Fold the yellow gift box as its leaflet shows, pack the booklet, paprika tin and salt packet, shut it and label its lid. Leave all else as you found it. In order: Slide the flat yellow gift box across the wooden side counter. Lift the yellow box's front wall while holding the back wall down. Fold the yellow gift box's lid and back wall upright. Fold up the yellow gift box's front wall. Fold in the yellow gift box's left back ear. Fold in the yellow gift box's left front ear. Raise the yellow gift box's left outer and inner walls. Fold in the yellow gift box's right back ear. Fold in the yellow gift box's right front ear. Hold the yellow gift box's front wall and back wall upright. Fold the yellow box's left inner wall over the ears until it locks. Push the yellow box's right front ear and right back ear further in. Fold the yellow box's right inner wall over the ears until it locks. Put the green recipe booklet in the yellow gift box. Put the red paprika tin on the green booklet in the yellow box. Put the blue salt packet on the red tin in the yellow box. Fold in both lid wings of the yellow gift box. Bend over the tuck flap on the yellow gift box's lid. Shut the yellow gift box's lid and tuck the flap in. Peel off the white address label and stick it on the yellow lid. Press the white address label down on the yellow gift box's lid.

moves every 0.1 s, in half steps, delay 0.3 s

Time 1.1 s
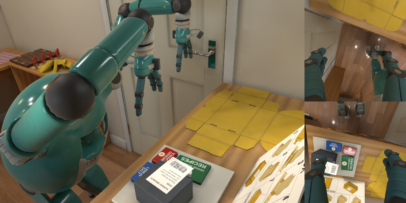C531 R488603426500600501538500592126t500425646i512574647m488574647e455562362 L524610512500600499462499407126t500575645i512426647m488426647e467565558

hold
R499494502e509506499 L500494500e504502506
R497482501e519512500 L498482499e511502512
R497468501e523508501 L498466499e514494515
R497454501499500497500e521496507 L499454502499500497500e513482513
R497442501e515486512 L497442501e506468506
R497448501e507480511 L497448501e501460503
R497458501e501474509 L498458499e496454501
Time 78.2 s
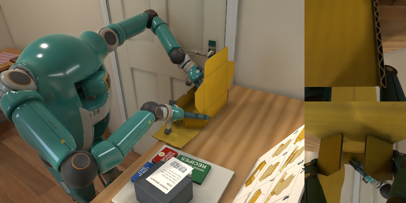C531 R524648467560549563424512564126t500415638i512582641m488583641e443621373 L558645501564557449563499578023t500521645i512480646m488482646e490582594

Rt500505503 L502504505t500480492i500512496m500511496
Rt500505503m500498502 L504504506499500502500t500480492m500510497
Rt500504502i500495502m500498501 L504502506494500504500t500482492i500514495m500509497
Rt500502502i500497502m500499501 L501502503489500509500t500483493i500514495
Rt500500501i500499501m500499500 L501500503483500513500t500483493i500515495m500507498
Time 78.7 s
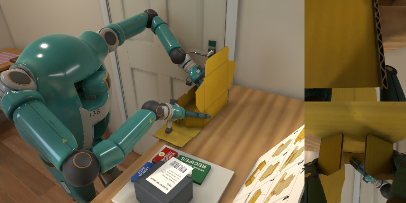C531 R525648468561549562424512564126t500416639i512581642m488582641e444621373 L559645503564557449562499578014t500517644i512482646m488489643e490581594

Rt500499500m500501500 L499500502480500516500t500483493i500516495m500508497
Ri500499500m500501499 L500500500482500515500t500482492m500510496
Rt500500499i500499500m500502499 Lt500481491i500516494m500512495
Rt500499500i500501500
Rt500499500
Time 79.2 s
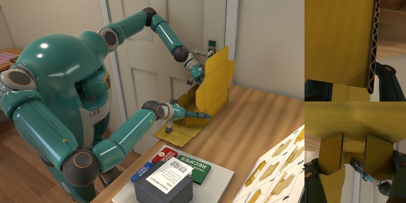C531 R525648468560549563424512564126t500413638i512582641m488584640e444621373 L559644503558556441561518577012t500515643i512484646m488488644e488579595

Rt500502501i500499501m500499501 Lm500513494
hold
Rt500504502i500497501m500498501
R500500500t500501501i500499501m500499501 L498502499497500503500
L498504499488500511500
L500504500480500516500
Ri500499500 L500504500476500519500
Rm500499500 L498504499479500518500t500481492i500513495m500515494
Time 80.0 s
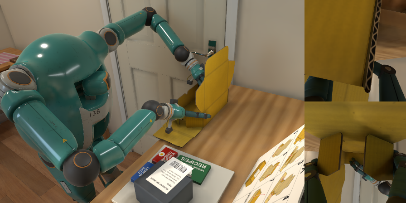C531 R525648468561549563424512564126t500413638i512583641m488584640e444621373 L559644503556556439561521576012t500515643i512485646m488488644e488578595

Rt500501501 L498504499488500511500
L497506497494500504500t500482492m500517492
hold
hold
L497504497496500507500
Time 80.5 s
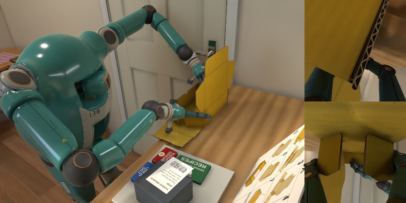C531 R525648468560549563424512564126t500412638i512583641m488584640e444621373 L559644504550552431558540572011t500514643i512486646m488486645e488576594

L497500497490500509500
L499498497488500511500i500511495m500519491
Rt500502501 L499498497488500511500
hold
L497498497
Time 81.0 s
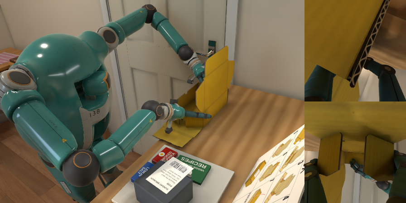C531 R525648468561549563424512564126t500411637i512583641m488585640e444621373 L559644504548551429556545570011t500514643i512487645m488486645e489574593

hold
Lt500483493i500510497m500520490
hold
hold
L496500494513500494500t500491496i500505498m500511495
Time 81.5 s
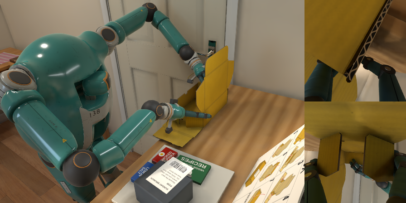C531 R525647468561549563424512564126t500412637i512583641m488585640e444621373 L559644504546550427555549568011t500515644i512487646m488485645e490573593

L492502491528502486500t500499500i500500499m500500501
L489506490534502482500t500501500i500498500m500498501
L488510492536502483500t500502500i500497500m500496501
L490512492536502483500t500502499i500496500m500495500
L493512496536502481500t500501499
L494516498538500481500i500499499m500497500
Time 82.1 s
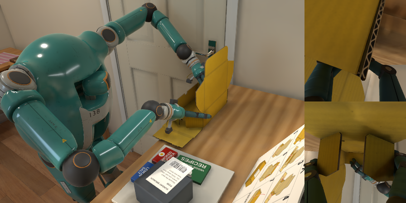C531 R525648468561549562424512564126t500412637i512583641m488585640e444621373 L557645503552560440560525576018t500519645i512484646m488485646e490574593

L494514498536500483500t500502501i500499500m500502501
L498508499521500488500t500493498i500506498m500504499
L503504503508500496500t500484494i500513496m500512496
L504502506t500476490i500519494m500516494
L504502506499500502500i500519493
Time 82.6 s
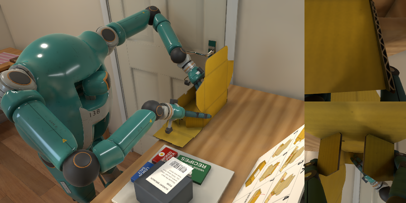C531 R525648468561549563424512564126t500412637i512583641m488585640e444621373 L556648503562566458561492579025t500523645i512480646m488483646e494578590

L505502504491500508500t500479491i500520493
L508502503483500513500i500520493
L508502503480500516500
L506502502477500517500t500481492m500511496
L502502501476500519500m500513495
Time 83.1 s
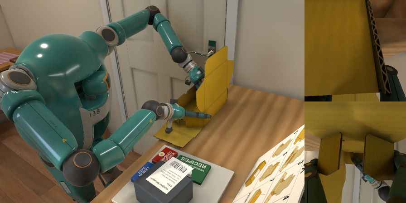C531 R525648468560549563424512564126t500412638i512583641m488585640e444621373 L557648504558567454562500579014t500517643i512483645m488489644e493576591

L500502500476500519500
Rm500500501 L500502500477500517500t500483493i500511495m500514494
L499500497477500517500i500507498m500515494
L499502497482500515500
L499502497486500510500m500517492
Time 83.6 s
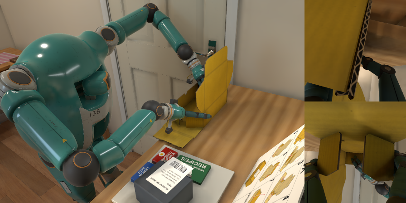C531 R525648468560549563424512564126t500412637i512583641m488585640e444621373 L558648504547565440560526576004t500512642i512493643m488490644e491573592

L499500497489500509500
L499500497490500509500
L499500496489500509500
L499500496489500507500
Li500505497m500520490
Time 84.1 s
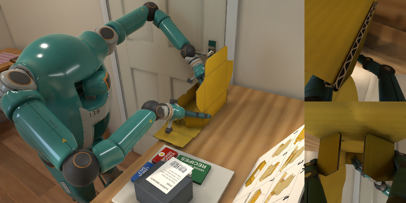C531 R525648468560549563424512564126t500412637i512583641m488587640e444621373 L558648505542562433556540572004t500512642i512493644m488488645e491573592

L498498495
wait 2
Lt500486494i500504498m500516492
Lt500491497i500501500m500513494
Lt500494499i500498501m500510495
Lt500496500i500496502m500509496e499514502
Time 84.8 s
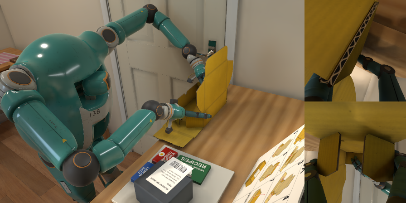C531 R525647468560549563424512564126t500411637i512583641m488587640e444621373 L558648505540560431555544571005t500513642i512493644m488488645e490575593

Lt500497500i500495502m500508496e496524507
L499502496t500498500i500501499
Lt500499500i500502499e496522505
Li500502499e493528508
Lm500507497e493532508
Li500499500m500506498e494534506
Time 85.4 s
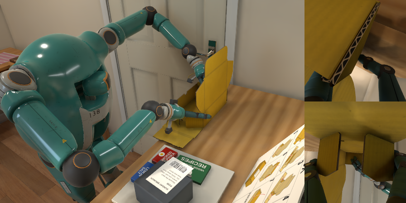C531 R525648468561549562424512564126t500411637i512583641m488586640e444621373 L558647504540560431555545570009t500515644i512491645m488487645e489579594

L499500497t500498499m500506498e491532508
L499502497e492540506
Lt500496499m500504498e489544507
L499500497t500497499e487548506
L499502497503500497500t500496499e487544506
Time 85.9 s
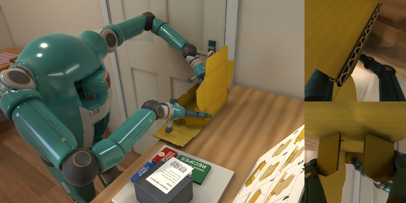C531 R525648468561549562424512564126t500411637i512583641m488586640e444621373 L558647504540560430555545570010t500517644i512491645m488488645e487588597

L500504500513496486500e495518502
L499502497522494474500
L499502497526496469500m500505498
L499500497526496467500
L501500498526496467500m500504499
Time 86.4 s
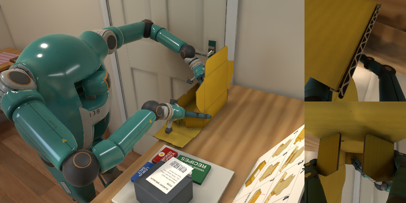C531 R525648468561549562424512564126t500411637i512583641m488586640e444621373 L558648504548561437558532575009t500516644i512490645m488489644e484595598

L501500498524496468500i500501500
L501506498513498481500t500497499
L500514500
L500520500501500498500t500496499
L500526500
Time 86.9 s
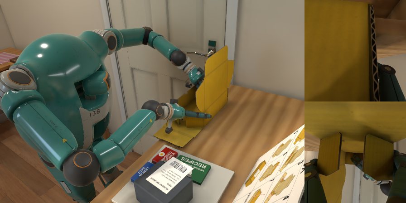C531 R525648468561549563424512564126t500412637i512583641m488586640e444621373 L558648504566558451559500580007t500516644i512491645m488492644e482605597

hold
Rm500499500 Lt500495498m500499501
Li500501500
L505518498
Lt500495499
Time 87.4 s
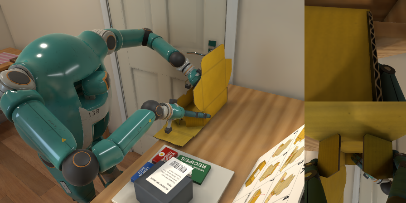C531 R525648468560549563424512564126t500412638i512582641m488586640e444621374 L558650505565559452559499580007t500516644i512491645m488492644e482606597

hold
Lt500492497i500503499m500502499
Rt500501500 L505514498t500485493i500509496m500508497
R501498496499500504500t500499499i500501499m500501499 L505512498t500479490i500513494m500513495
R493496485492500516500t500497498i500503498m500503498 Lt500479490i500513494m500512495
R484494471486502529500t500495497i500504497m500504497 Li500514494m500513495
R482492466485502533500t500495497i500506496m500505497 Lm500513494
R480494466484504535500i500506496 Lt500480490
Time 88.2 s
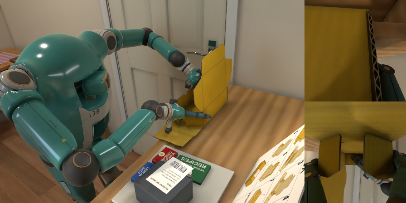C531 R524648467559551562424511564126t500413638i512583641m488586639e445618372 L558650505565559453559499581004t500513644i512492644m488492644e483605597

R482494466482506534500t500499499m500502498
R484494471483504530500t500508505i500496503m500493505
R491496482488502521500t500515510i500489508m500485510
R498498493492502512500t500513509m500487509
R502500501492500506500t500512507i500488507m500486507
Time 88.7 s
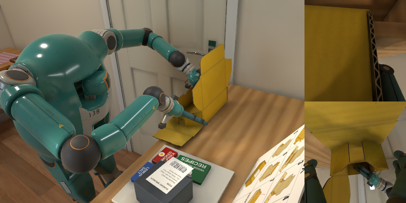C531 R518646459542575551425497566126t500408635i512590636m488591636e449602370 L558650505565559452559499580004t500513644i512492645m488492644e482606597

R504500501492500504500t500512503i500487504m500485503
R504500499494500506500i500487503m500486502
R503500499494500506500i500490501m500488500
R502500501494500504500t500501500i500487500m500488500
R502500501492500504500t500501500i500488500m500489500
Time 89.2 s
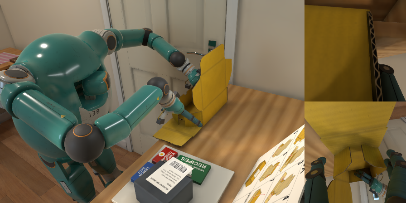C531 R517645457535583544426495567126t500428646i512573646m488570647e452599372 L558650505565559452559499580004t500513644i512492645m488492644e483606597

R502500501492500506500t500508500i500488500m500488500
R503500499494500506500t500510500i500488500m500488500
R503500499494500504500t500511500i500488500m500489500
R504500499494500504500t500510500i500495500m500495500
R504500501494500506500t500509500i500495500m500496500
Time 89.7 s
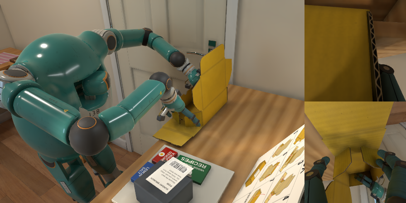C531 R517645457531587539426496567102t500435646i512555647m488553647e455596375 L558650505565559452559499580004t500513644i512492645m488492644e482606597

R502500501494500506500t500509500
R502500501494500504500t500509500
R503500499492500504500t500502500i500496500m500496500
R503500499492500506500t500510500i500489500m500489500
R507500504492500506500t500519498i500483498m500483498
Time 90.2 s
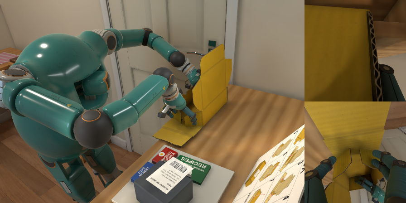C531 R517645457526590534426496567079t500449646i512545647m488545647e457593378 L558650505565559452559499580004t500513644i512492645m488492644e482606597

R520500522488500511500t500522497i500484498m500484498
R533500539483500513500t500496499i500508500m500508500
R537500547481500512500t500487501m500516501
R536500544483502511500t500482501m500520501 L503512497
R534500543489500509500t500488500i500506500m500515500
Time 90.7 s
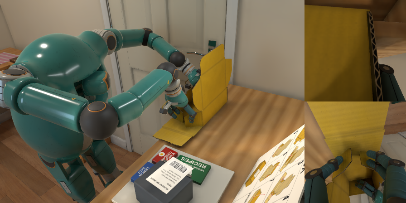C531 R519645460519595525426497568043t500470644i512529645m488530645e464589389 L558650505565559452559499580004t500513644i512492645m488492644e482606597

R534500541490500505500t500492500
R534500541492500504500t500495500
R530500536492500504500t500504500i500498500m500497500
R517502519t500512500i500493500m500489500
Rt500520498i500487499m500483499
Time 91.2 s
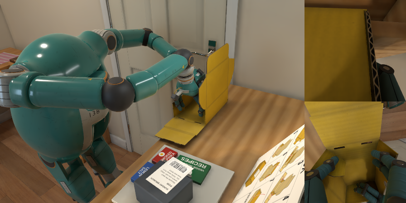C531 R528644471510599513427499568079t500451645i512544646m488550647e471586412 L558650505566559453559499581003t500514644i512493645m488493644e483606597

R503502499t500522497i500486499m500482499
Rt500510498i500494499m500490499
Rt500498500i500502500m500499500
Rt500490502i500508501m500505501
Rt500489502i500509501m500507501
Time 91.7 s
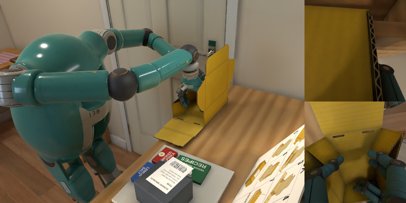C531 R531644475509599511427499568044t500472644i512531646m488534646e471586418 L558650505566559453559499581003t500513644i512493645m488493644e483606597

Rt500491502i500508501m500506501
Rt500493500i500506500m500505500
Rt500494500i500505500m500504500
Rt500495500
Rt500496500i500503500m500502500
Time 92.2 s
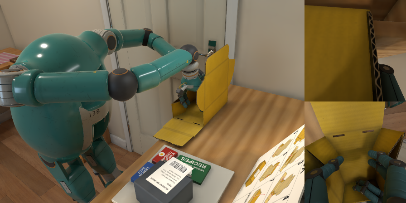C531 R531645475509599511427499568058t500463646i512538647m488539647e471586418 L558650505566559452559499581003t500513644i512493645m488493644e483606597

Ri500503500m500502500
Rt500497500
hold
hold
hold
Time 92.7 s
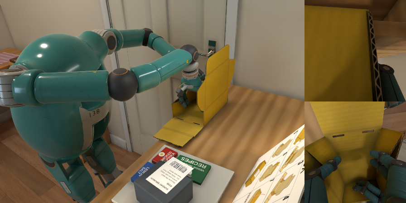C531 R531645475509599511427499568066t500459646i512541646m488542647e471586418 L558650505566559452559499581003t500513644i512493645m488493644e483606597

hold
Rt500498500i500502500
R497500490
R476500464504500499500e492496436
R454498438508506496500t500513499i500485500m500488500 L503512499t500485493i500510496m500509496
R439490432504530495500t500522497i500479498m500481498 L505506498t500496498i500503499m500503499
R435486444500554494500t500529494i500473496m500476497 L507500498496502499500t500501500i500499500m500499500
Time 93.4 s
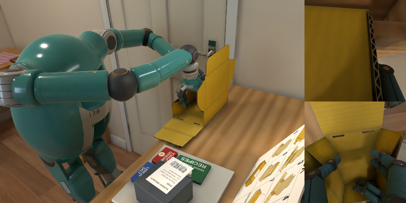C531 R529644473510599511427499568068t500457646i512542646m488543647e471585412 L558650505566559452559499581003t500513644i512493645m488493644e483606597

R437488457498564493500t500527492i500477494m500478495 L508496501t500502500i500498500m500498500
R438494466500564494500t500520493i500482495m500483496 L506484502499502502500t500503500i500497500m500497500
R454500480501546496500t500488504i500509503m500506502 L502472501506502508500t500504500i500495500m500495500
R481502493502520501500t500482507i500514505m500511504 L500480500t500512500i500486501m500485501
Li500486501
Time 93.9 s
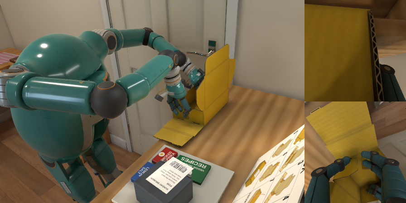C531 R513641458521598506459503591011t500488640i512514642m488518643e464582389 L559649504565559451560500580008t500516645i512491645m488491645e483603597

Lt500507500m500489501
R499500502500500500500 L500500500t500502501i500494501m500494501
hold
hold
R482502496501522498500 L497464501511500518500i500499500
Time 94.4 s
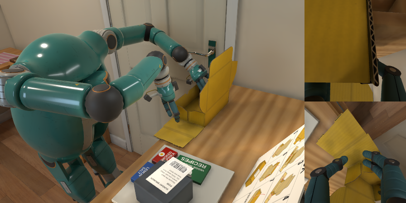C531 R509641457522597504473502596035t500474645i512525647m488526646e464582388 L559645505562562452560500580034t500527645i512476646m488476646e485599597

R465506492502544494500 L494432500524500536500
R458510492502548494500 L486434485530500542500
R459514496504546495500 L478460465532500543500
R460516501506548494500 L478480452532500543500
R454518499507556492500 L482518443531500538500
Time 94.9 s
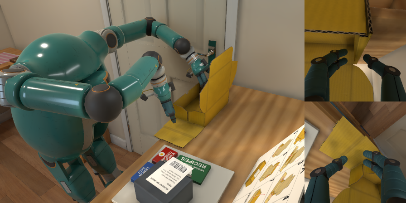C531 R504642456526597499494502600036t500473645i512526647m488526646e463583387 L558636504551576460560501580035t500527646i512474647m488474646e493588591

R446518498508562490500 L487554440528500531500
R443518499508564488500 L495572460517500519500
R451516500508556488500 L501568484508500509500
R472510501504532493500 L501540496
L501512498
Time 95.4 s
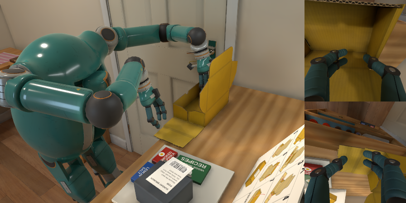C531 R491646455531595490545495589036t500473645i512526647m488526646e463589388 L552641491521596484561500579035t500527646i512474647m488474646e511599568

hold
hold
hold
R503500499 L503500499 B499500500
R508500496 L507500498 B496501499
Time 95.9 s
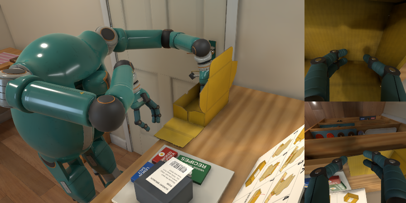C531 R486648455533593486561490578036t500473645i512526647m488526646e464591389 L552648490519597486561500579035t500527646i512474647m488474646e511601567

R511500493 L510500495 B494502499
R511500493 L511500493 B492502499
R516500491 L513500492 B491502499
R519500488 L517500489500498500500 B489503498
R520500486500498500500 L521500488 B488503498
